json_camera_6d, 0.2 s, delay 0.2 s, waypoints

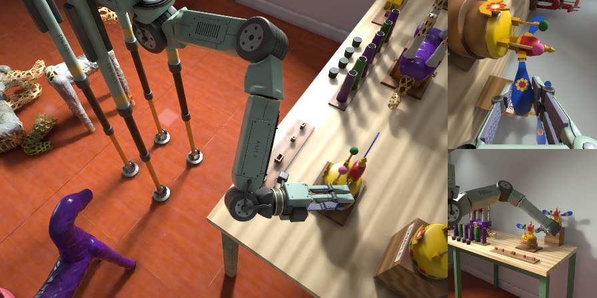R 280 124 763, 98 0 18, 13 -70 -70, 35. Base. Camera 882, -2 -55 -84
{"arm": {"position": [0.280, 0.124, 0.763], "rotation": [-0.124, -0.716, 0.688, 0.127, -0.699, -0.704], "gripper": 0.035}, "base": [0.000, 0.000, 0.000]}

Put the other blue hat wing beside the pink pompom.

{"arm": {"position": [0.285, 0.116, 0.762], "rotation": [-0.132, -0.672, 0.729, 0.167, -0.740, -0.652], "gripper": 0.033}, "base": [0.000, 0.000, 0.000]}
